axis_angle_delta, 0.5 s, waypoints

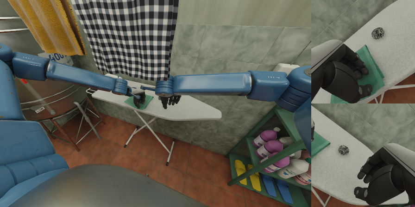R 661 166 988, 10 0 -100, 100 -1 10, 22, tips 21 45 177, 30 88 178, 6 88 178, -18 89 173, -39 92 155. L 679 385 905, 8 0 -100, -99 6 -8, 27, tips 21 -42 177, 30 -91 178, 5 -91 178, -18 -92 173, -40 -94 155. Camera 136 35 1460, 70 28 -65, 37 -93 0

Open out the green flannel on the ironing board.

right position: 0.0 0.0 0.0; gripper: 2.2; thumb: 0.0 0.0 -0.1; index: 0.0 0.1 0.0; middle: 0.0 0.0 0.0; ring: 0.0 0.0 0.0; little: 0.0 0.0 0.0
left position: -1.5 1.3 4.9; rotation: -0.20 0.39 -0.90 1.9; gripper: 2.7; thumb: 0.0 0.0 0.0; index: 0.0 0.0 0.1; middle: 0.1 0.1 0.0; ring: 0.0 0.1 0.0; little: 0.0 0.0 0.0
